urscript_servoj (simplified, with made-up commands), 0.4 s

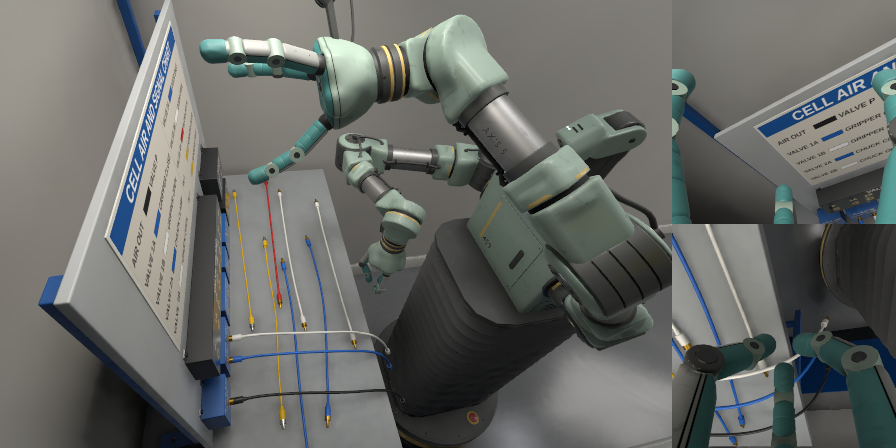R joints 89 22 -83 127 127 -119 7, 376 -50 969, 10 1 -99, -74 67 -7, 19, tips 0 -16 147, 15 9 147, -16 9 147. L joints 139 10 -95 66 -139 82 -52, 655 41 1534, 98 0 -18, 0 -100 0, 142, tips 0 82 147, 71 -41 147, -71 -41 147. Torso joints 358. Base. Camera 639 403 1732, -19 -65 -74, -98 20 8
right: servoj([1.5503, 0.3894, -1.4571, 2.2218, 2.2148, -2.0731, 0.1159])
right: rq_move(221)
right: set_thumb([0.000, -0.016, 0.147])
right: set_index([0.015, 0.009, 0.147])
right: set_middle([-0.016, 0.009, 0.147])
left: servoj([2.4266, 0.1809, -1.6590, 1.1542, -2.4188, 1.4256, -0.9016])
left: rq_move(0)
left: set_thumb([0.000, 0.082, 0.147])
left: set_index([0.071, -0.041, 0.147])
left: set_middle([-0.071, -0.041, 0.147])
set_torso([0.358])
set_base([0.000, 0.000, 0.0000])

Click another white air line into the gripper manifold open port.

right: servoj([1.6652, 0.5429, -1.6565, 2.2490, 2.2440, -2.1684, 0.2854])
right: rq_move(228)
right: set_thumb([0.000, -0.015, 0.147])
right: set_index([0.013, 0.008, 0.147])
right: set_middle([-0.013, 0.008, 0.147])
left: servoj([2.4260, 0.1827, -1.6597, 1.1598, -2.4215, 1.4259, -0.8968])
set_torso([0.360])
